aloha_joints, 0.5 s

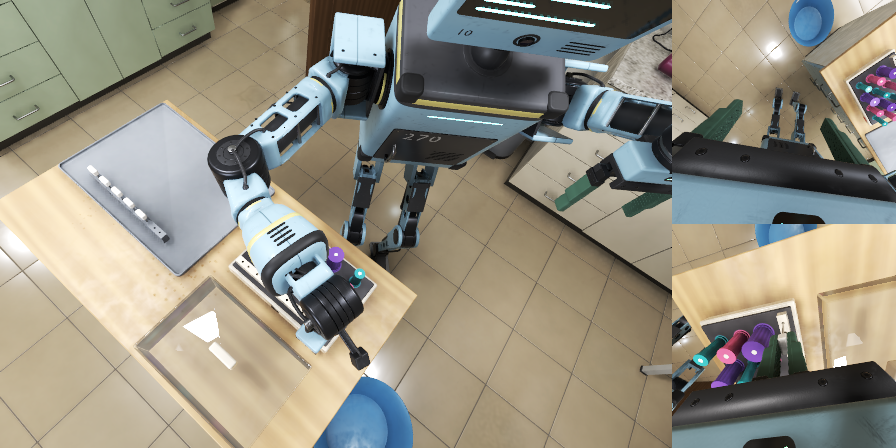R joints 106 42 -77 82 89 -99 -12, 561 -276 997, -5 4 -100, 78 -62 -7, 11. L joints 144 28 -77 91 -59 115 -107, 412 129 1285, 0 0 -100, 0 -100 0, 110. Torso joints 446. Base. Camera 695 -343 1692, -46 11 -88, -1 99 13
[2.507, 0.485, -1.345, 1.584, -1.026, 2.009, -1.862, 1.00, 1.859, 0.736, -1.349, 1.432, 1.546, -1.730, -0.215, 0.10, 0.446, 0.000, 0.000, 0.000]

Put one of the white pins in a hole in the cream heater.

[2.507, 0.485, -1.345, 1.584, -1.026, 2.009, -1.862, 1.00, 1.838, 0.737, -1.352, 1.432, 1.534, -1.710, -0.218, 0.00, 0.446, 0.000, 0.000, 0.000]
